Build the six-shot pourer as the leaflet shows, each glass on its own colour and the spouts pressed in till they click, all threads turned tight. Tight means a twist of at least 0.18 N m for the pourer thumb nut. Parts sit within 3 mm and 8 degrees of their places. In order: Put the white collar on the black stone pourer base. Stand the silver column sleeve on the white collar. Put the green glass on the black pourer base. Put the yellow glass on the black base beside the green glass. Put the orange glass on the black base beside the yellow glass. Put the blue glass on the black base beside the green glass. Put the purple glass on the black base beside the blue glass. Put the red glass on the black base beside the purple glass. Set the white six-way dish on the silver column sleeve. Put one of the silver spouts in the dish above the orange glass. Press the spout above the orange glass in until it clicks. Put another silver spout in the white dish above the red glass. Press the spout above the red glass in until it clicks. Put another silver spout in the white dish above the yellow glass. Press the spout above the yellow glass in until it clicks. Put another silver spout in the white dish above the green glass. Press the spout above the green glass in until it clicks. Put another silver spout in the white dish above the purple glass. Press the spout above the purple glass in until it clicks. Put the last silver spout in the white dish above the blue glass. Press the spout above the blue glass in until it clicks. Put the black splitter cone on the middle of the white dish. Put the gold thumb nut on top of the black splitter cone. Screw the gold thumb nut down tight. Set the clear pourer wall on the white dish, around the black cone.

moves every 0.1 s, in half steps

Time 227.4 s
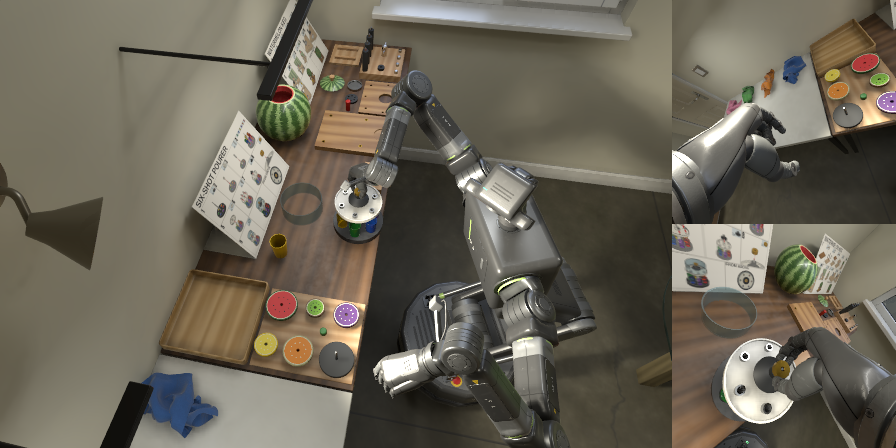C556 R506779468499600500468500595023t514528624i524565625m506566625r490541557l478541551e546720515 L521746314500600500599500512033t515487625i515420626m506457574r490459566l478461559e591748279

R502498501501582498500t503505499r500502500e482468444
R502498501500550497500t503506499l500500501
R502498501498522499500t503507498m500497499
Ri499496499m500496499
R503498502500500500500t502507498i499495499r500500499l500500499
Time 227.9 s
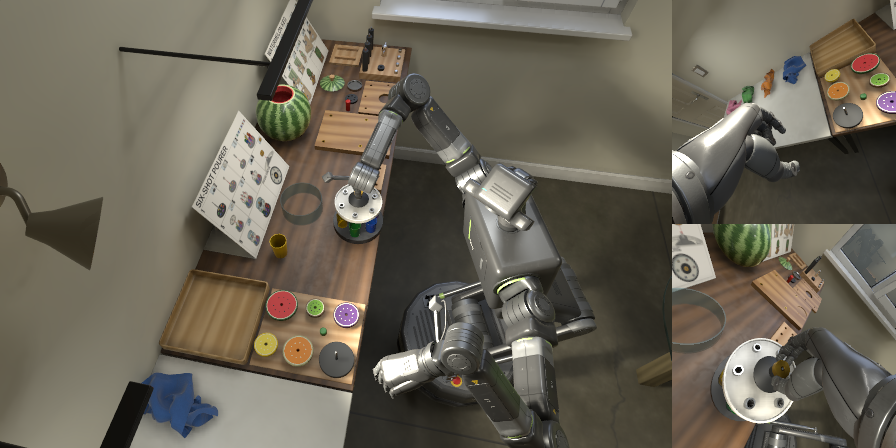C556 R506779468500600500506500600023t516528624i524566625m506566625r490543557l478541552e543716507 L521746314500600500599500512033t515487625i515420626m506457574r490459566l478461559e591748279

Rt502509499
R502498501500496500500t501504499i500497499m500498499
R502498501500492500500t499500500i500501500m500501500r500500501l500500501
R502498501500478500500t500499500m500501500r500500501
R502498501500456500500t500498500i500502500m500502500
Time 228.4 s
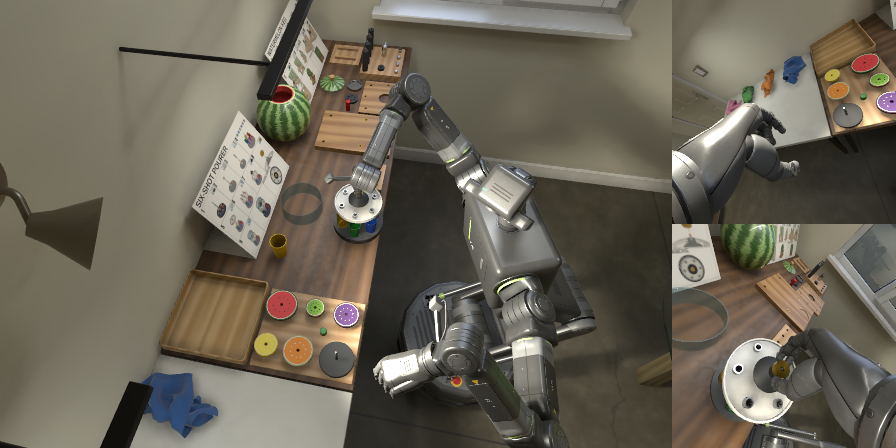C556 R506779468500600500502500600025t516527624i524567625m506567625r490543557l478541551e544716508 L521746314500600500599500512033t515487625i515420626m506457574r490459566l478461559e591748279

R502498501498428499500t500498500i500502500m500502500e527506540
R503498502498402499500t500497500i500503500m500503500
R503498502499384502500t500497500i500505500m500504500r500500501l501500501
R503500502499376502500t499497500r500500503l500500503
R502500501500376500500t499497500r500498506l501498505
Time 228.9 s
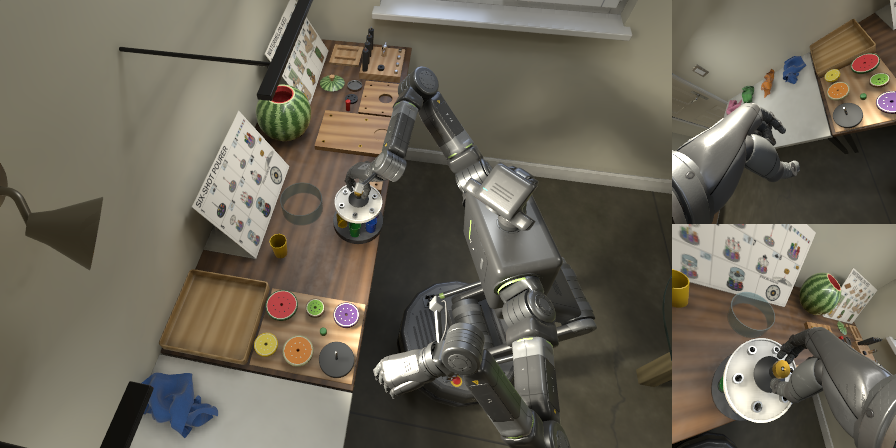C556 R506779468500600500432500573033t516523624i524571625m506571625r490543558l478541552e553724525 L521746314500600500599500512033t515487625i515420626m506457574r490459566l478461559e591748279

R500498503500378500500r500499504l500499503
R500498503499382502500
R503498502499386502500r500500502l500500502
R503500502498390499500
R502498501498394499500r500500502
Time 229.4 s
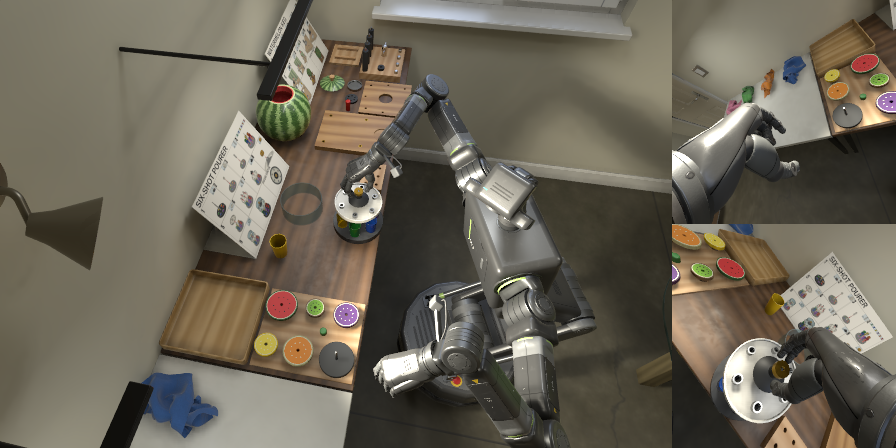C556 R506779468501600501405501469036t515521624i524573625m506572625r490541564l478540558e568746542 L521746314500600500599500512033t515487625i515420626m506457574r490459566l478461559e591748279

R499498502497394500500r500500502l501500501
R500498500497394500500r500499501
R500500500498396499500r500499501l501500501e483492492
R500498500498390499500r500499501l500499501
R500498500500386500500
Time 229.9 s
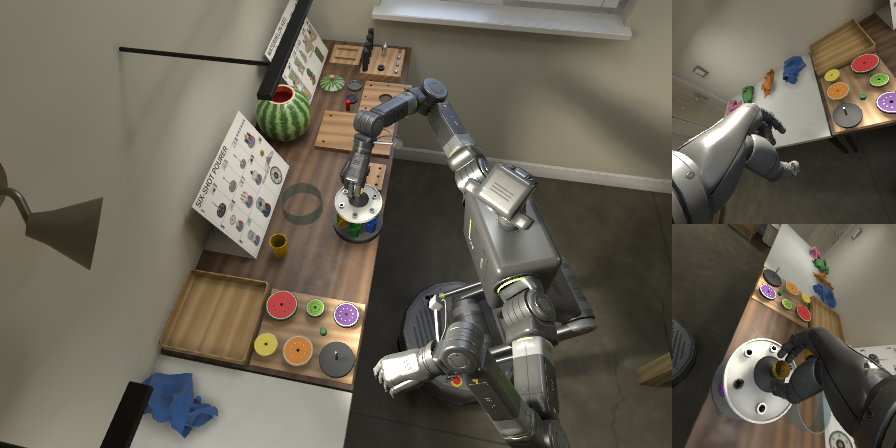C556 R506779468500600501467501406036t515521624i524573625m506572625r490540566l479539559e566749542 L521746314500600500599500512033t515487625i515420626m506457574r490459566l478461559e591748279

R500498500497394500500
R500498500497412500500
R500498500500444500500
R503498500
R504498501500496500500
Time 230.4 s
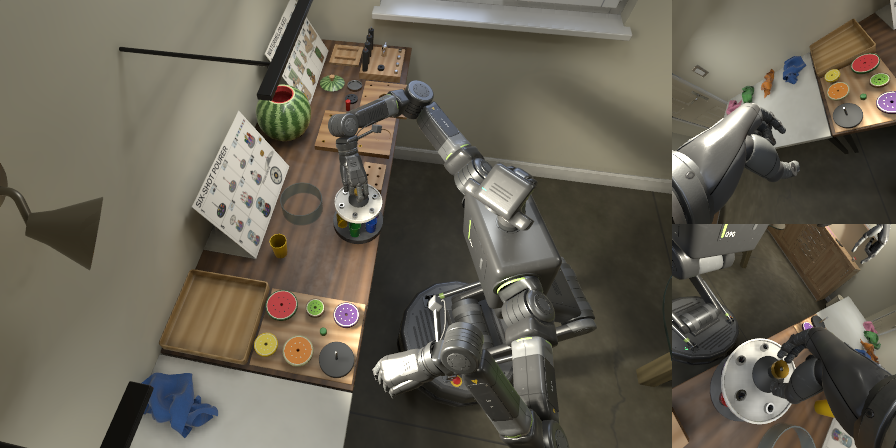C556 R505779468500600500529500404036t515521624i524573625m506572625r490540566l478539560e554746536 L520746314500600500599500512033t515487625i515420626m506457574r490459566l478461559e591748279

hold
hold
R500498500500504500500t500505500i500495500m501496500e503492500
R500498500500512500500
R503498500502532501500i500495500m500496500
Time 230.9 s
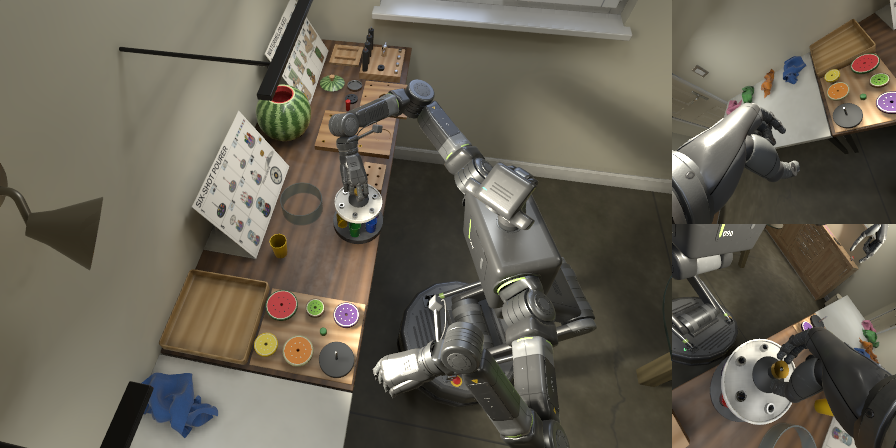C556 R506779468500600500527500404032t515523624i524571625m506570625r490540566l478539560e555745536 L520746314500600500599500512033t515487625i515420626m506457574r490459566l478461559e591748279

R503500502502554501500t500504500i500496500m500496500
R503498502500580500500t500503500i499498500m500499500
R502498501500600500500t501510498i499496499m500496499r500500498l501501498
R503498500499604502500t502516495i499493497m499494497r500500497
R501498498499600502500t502513496i499493498l501500497e541512519
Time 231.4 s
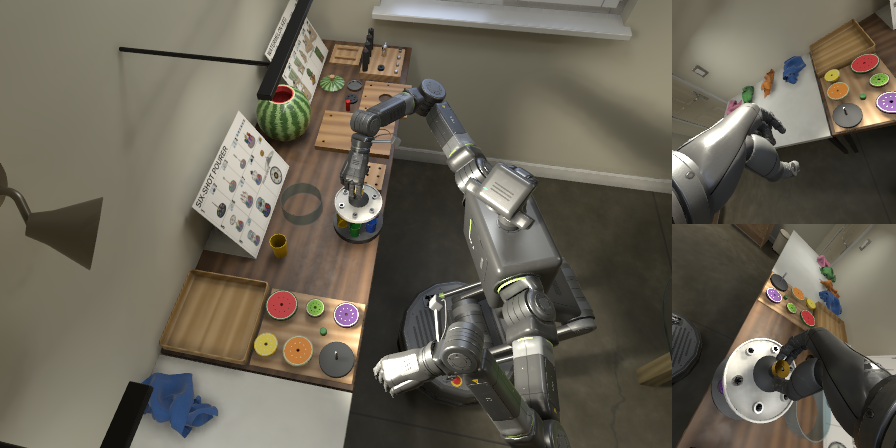C556 R506779468500600501457501410023t514528624i524566625m506566625r490540564l479540558e567750543 L521746314500600500599500512033t515487625i515420626m506457574r490459566l478461559e591748279

R501496498499596502500t502513497i499492498m500493498r500500497l500500497
R501496498500594500500t502513497r500500497
R501496498500594500500t502514496i499492498r500500497l500500498e495474494
R501498498500596500500t502513497m500494498r500500497l501501498
R500498500500600500500t502511497i499494498m500495498l501501498
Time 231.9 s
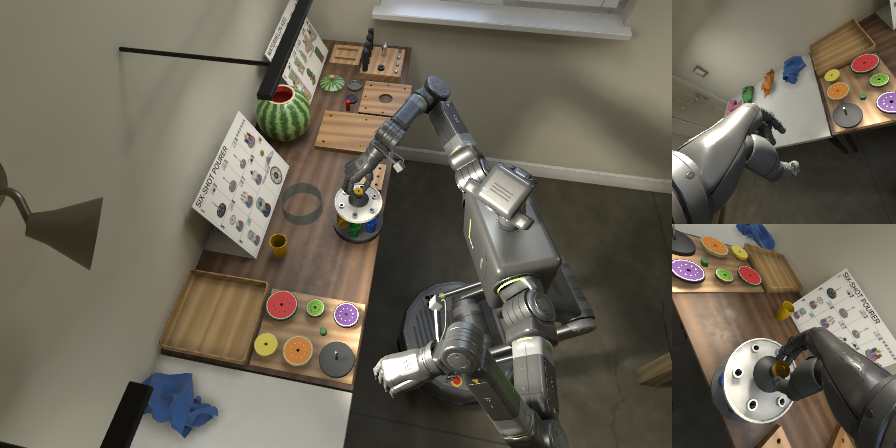C556 R506779468500600500405500470022t514528624i524565625m506566625r490540560l479540554e568747543 L521746314500600500599500512033t515487625i515420626m506457574r490459566l478461559e591748279

R500498500500604500500t502509498i499495499m500496499r500501497l500501498e443440457
R500498500500608500500t502508498i499496499l500500498
R501498498500612500500m500497499l500501498e428420426
R500498500501616498500t502507499r499501499e433410412
R500498500501618498500l500501499
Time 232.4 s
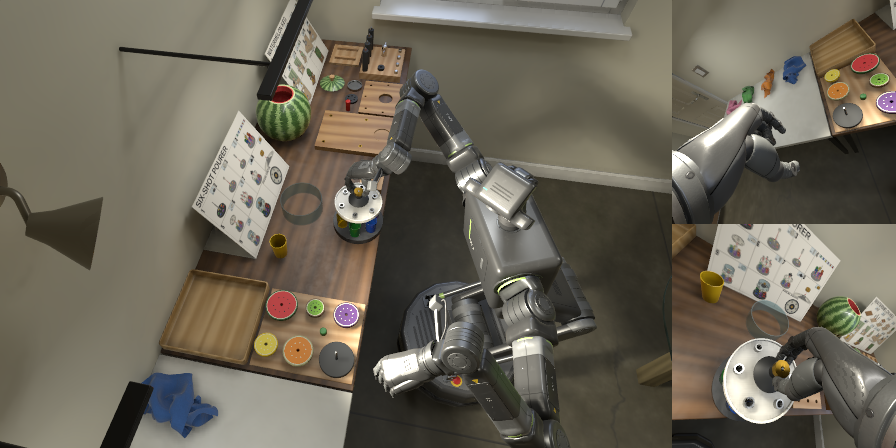C556 R506779468500600499420501559023t514528624i524565625m507566625r490541557l479541551e553729528 L521746314500600500599500512033t515487625i515420626m506457574r490459566l478461559e591748279

R502498501502618497500r499501499e444436405
R503498500502614497500t502507498i499497499r500502499e457444410
R503498500501600498500m500498499r500501500l500500501e475448421
R502498501501582498500t502505499
R502496501501550498500t502506499i499496499m499497499r500500501e490482467
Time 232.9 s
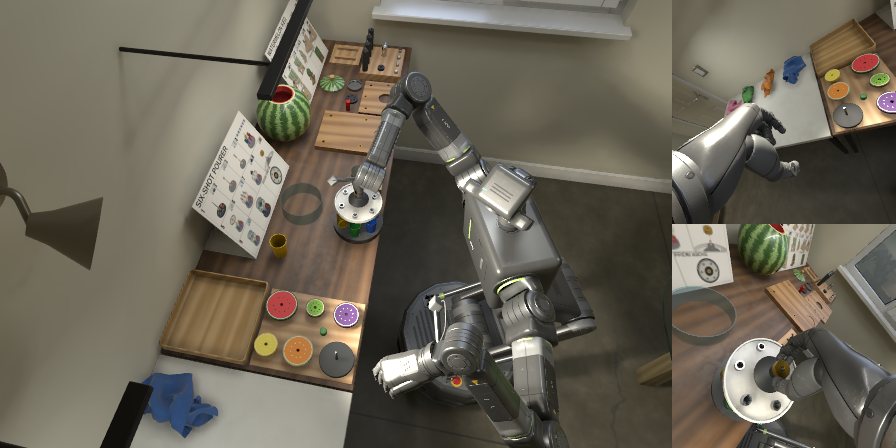C556 R506779468499600500497500600023t514528624i524566625m507567625r490543557l478542552e544716509 L520746314500600500599500512033t515487625i515420626m506457574r490459566l478461559e591748279

Rt503509498i499494499m499495498
Rt503507499i500496499m500497499
Rt502506499r500500499
hold
Rt501505499
Rt501504499i499497499m500498499r500500501
R502498501500496500500t500501500i500499500m500499500r500500501
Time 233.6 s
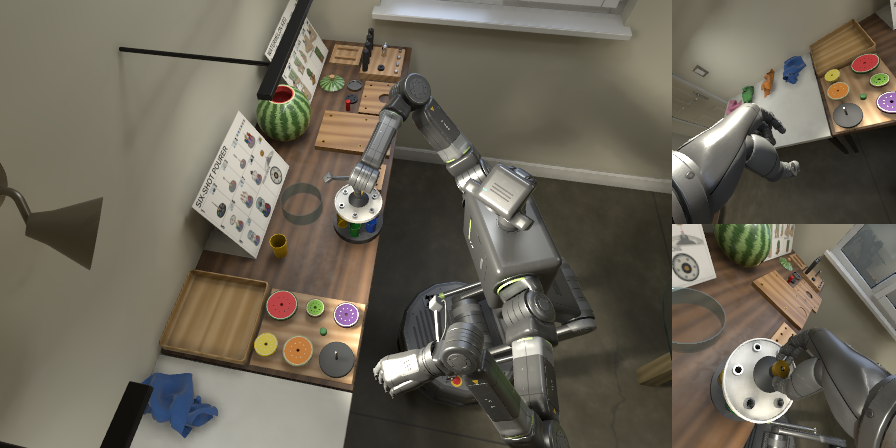C556 R506779468500600500506500600023t515528624i524566625m506566625r490542557l478542552e544715507 L521746314500600500599500512033t515487625i515420626m506457574r490459566l478461559e591748279

R502498501500488500500t500499500i500501500m500501500r500500501
R502498501499466502500t500499500i500501500m500501500r500500499
R502498501499442502500t500498500i500502500m500502500r500500499
R503498502500414500500t500497500i500503500m500503500e531514551
R503498502500392500500t500495500i500505500m500505500r500500501l500499501
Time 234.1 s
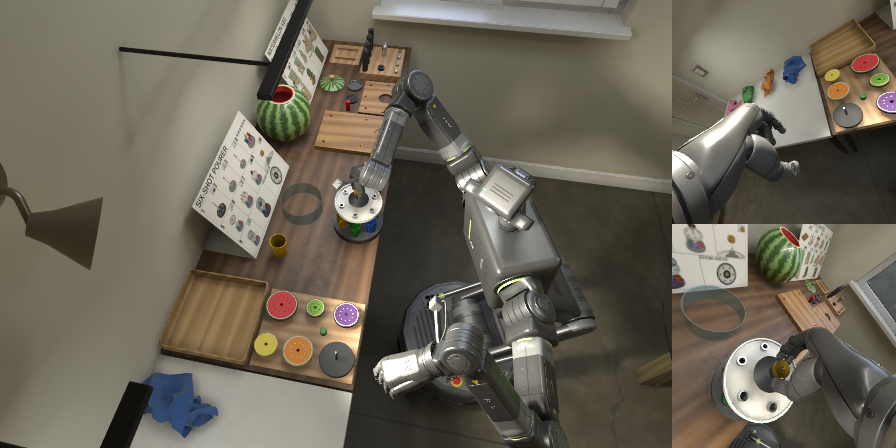C556 R506779468500600500468500595028t514525624i524569625m506569625r490542557l478542552e547717513 L521746314500600500599500512033t515487625i515420626m506457574r490459566l478461559e591748279

R503498502500380500500m500504500r500500503l500498504
R503500502500376500500r500499503l500500503
R500498503500376500500r500497504l500500503
R500498503499378502500r500498504l500500503
R503498502499382502500l500500502
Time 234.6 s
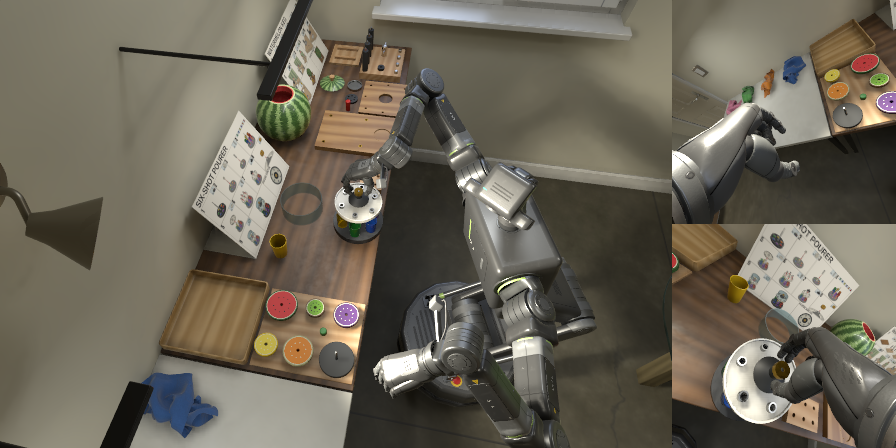C556 R506779468501600500402501517036t514521624i524573625m506573625r490540562l478540556e561736536 L521746314500600500599500512033t515487625i515420626m506457574r490459566l478461559e591748279

R503500502499388502500r500500502l500500502
R502500501498392499500r500500502l501500501
R500500500498394499500r500500503l501499502
R500498500498396499500r500500502l501499501
R499498502498396499500e491504498
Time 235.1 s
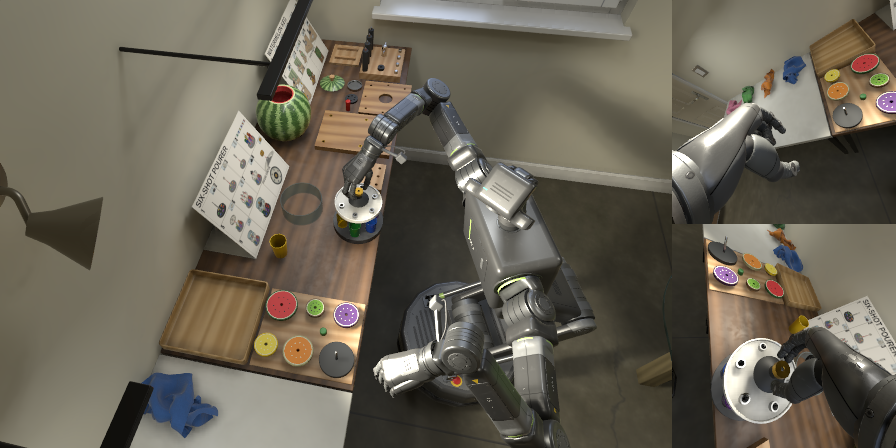C556 R506779468500600501428501430036t514521624i524573625m506573625r490540566l479540559e569751544 L521746314500600500599500512033t515487625i515420626m506457574r490459566l478461559e591748279

R499498502498392499500
R500498500498388499500
R501498498497390500500e443476469
R501498498497402500500
R500498500499428502500
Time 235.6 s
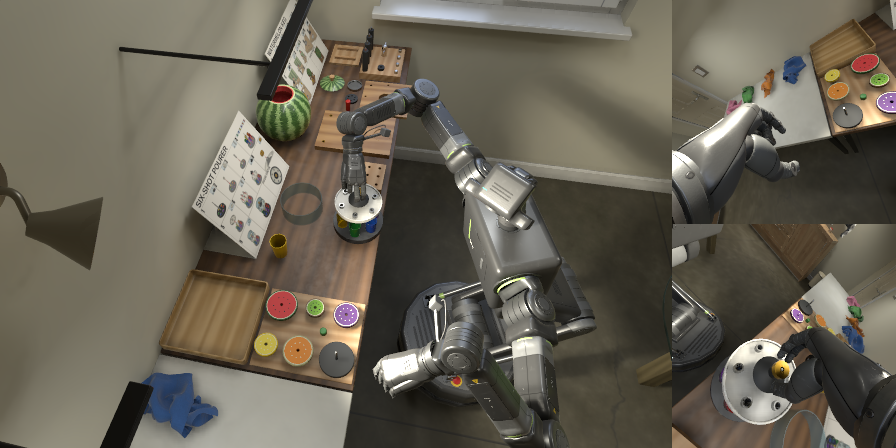C556 R506779468500600500504500400036t514521624i524573625m506573625r490540566l479540559e558746538 L520746314500600500599500512033t515487625i515420626m506457574r490459566l478461559e591748279

R502498501500462500500
hold
hold
R503498500
Rt501502500i499498500m500498500
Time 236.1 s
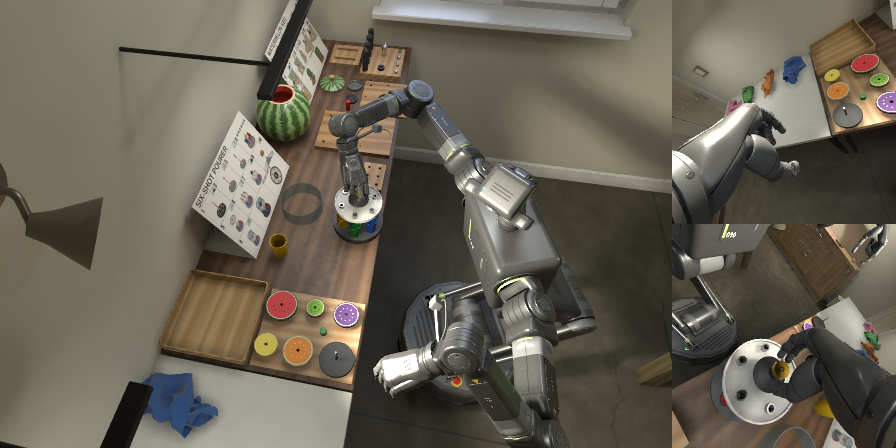C556 R506779468500600500529500404036t514521624i524573625m506573625r490540566l479540559e555746536 L521746314500600500599500512033t515487625i515420626m506457574r490459566l478461559e591748279

R500498500500504500500t501505500i499495500m500495500
R502498501500510500500i500495500
R502498501500530500500t500504500i500495500m500495500
R503498500500552500500t500501500i500499500m500499500e540504523
R504498501502578501500t501509498i499497499m500497499r500501499l500500499
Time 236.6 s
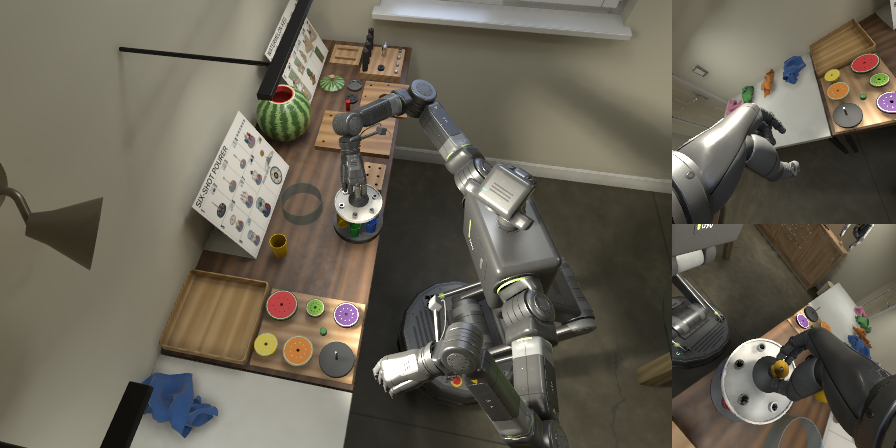C556 R505779468501600500515500401027t515525624i524567625m506567625r490540566l479540559e558746538 L520746314500600500599500512033t515487625i515420626m506457574r490459566l478461559e591748279

R504498501502596501500t502516495i499494498m500494497r500500497l500500497
R503498500499602502500t502517495i499493498
R501498498499602502500t502516496i499492498m499492498r500500497
R501496498499598502500t502516496r500500497l501501498
R501496498500596500500i499492498r500500497l501501498e510486500
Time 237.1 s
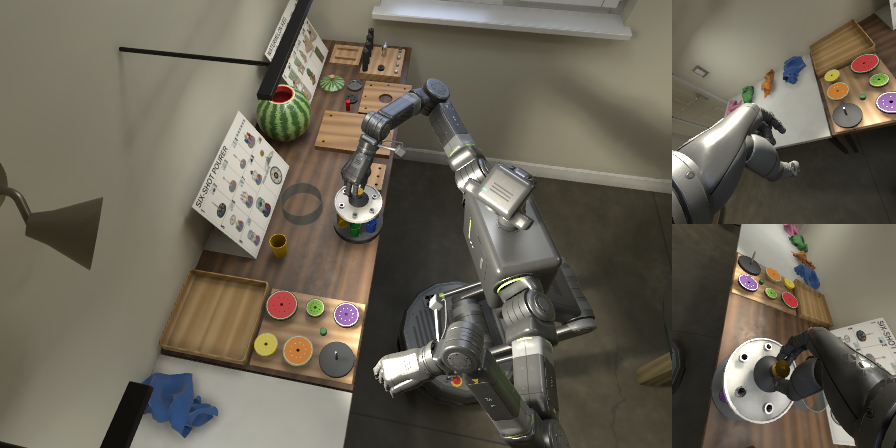C556 R506779468500600500432500427022t514528624i523566625m506565625r490540562l479540556e569751544 L521746314500600500599500512033t515487625i515420626m506457574r490459566l478461559e591748279

R500498500500594500500t502515496m500494498r500500497l501501498
R500498500500596500500t502512497i499494499m500495498r500500497l500500498
R500498500500600500500t502511497i499495499m500496498l500500498e459458474
R500498500500602500500t502509498r500501498l500500498
R500498500500606500500t501508498i499495499m500497499l500501498
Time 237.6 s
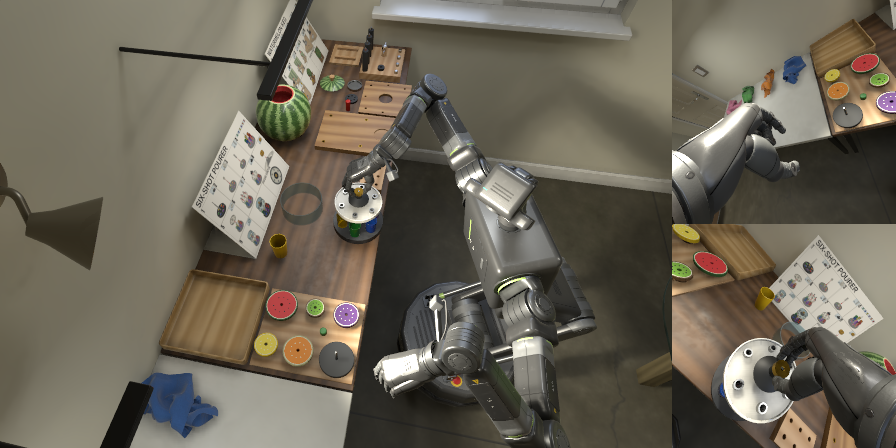C556 R506779468500600499400500503023t515528624i523566625m506566625r490540558l479541552e563742539 L521746314500600500599500512033t515487625i515420626m506457574r490459566l478461559e591748279

R500498500500612500500i500496499e432412424
R500498500503616500500t501507498r499501499e435404411
R500498500503618500500
R500498500501618498500r499501499e441440408
R502498501501616498500e455446413
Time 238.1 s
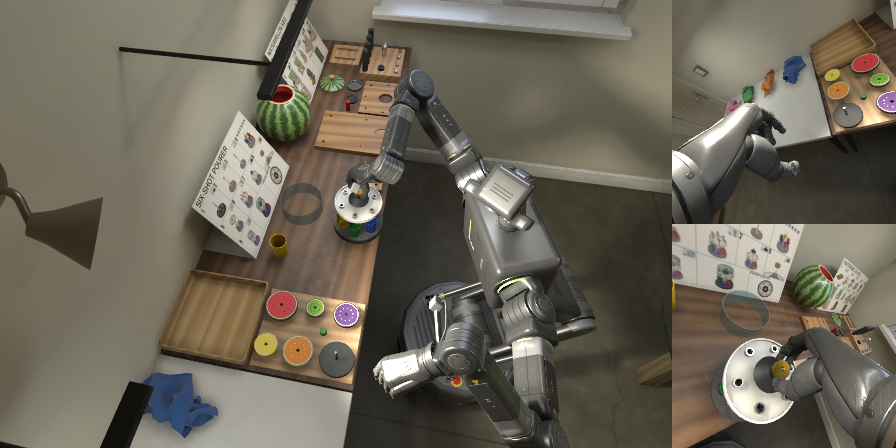C556 R506779468499600500440500580023t514527624i524566625m506566625r490541557l478542551e548723519 L521746314500600500599500512033t515487625i515420626m506457574r490459566l478461559e591748279

R502498501501602498500t503509498i499496499r500502499e472450424
R502498501500586500500t503511498i499495499m500495499e486458439
R502498501498554499500
R503496502498522499500m500495498
R503498502t502509498
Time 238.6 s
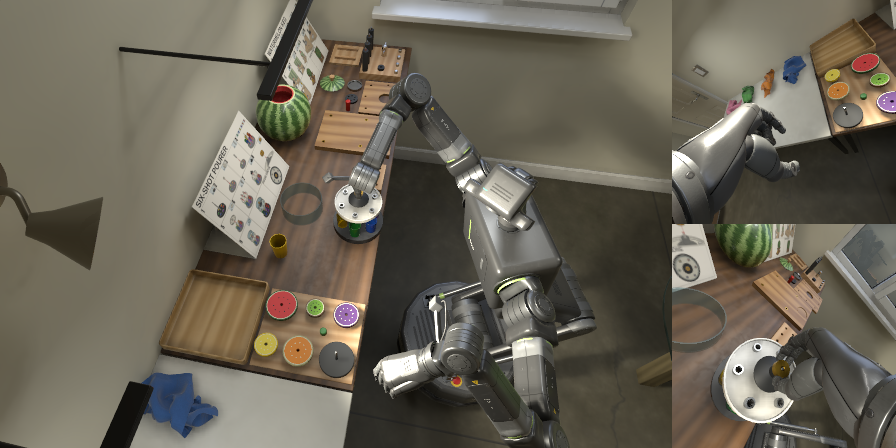C556 R506779468500600500506500600023t515528624i524566625m506566625r490543556l478542551e544715507 L521746314500600500599500512033t515487625i515420626m506457574r490459566l478461559e591748279

R502498501500500500500t502507499i499495499m500496499
R502498501t501506499i499496499m500497499
R502498501500498500500t501504499i500498499m500498499
R502498501500494500500t500501500i500499500m500499500
R502498501500480500500t500499500i500501500m500501500
R502498501500458500500t500498500i500501500m500501500
